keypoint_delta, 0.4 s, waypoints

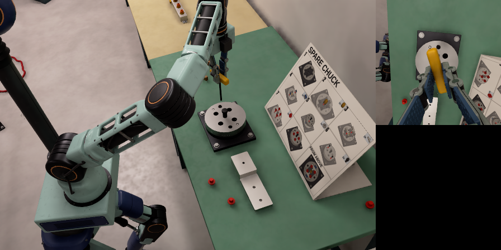R 11 788 908, 0 100 1, 80 -1 60, 17. Base. Camera 1015, -9 75 66, 99 12 0

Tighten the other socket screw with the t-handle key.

R496518513525499503473499498 B500500500
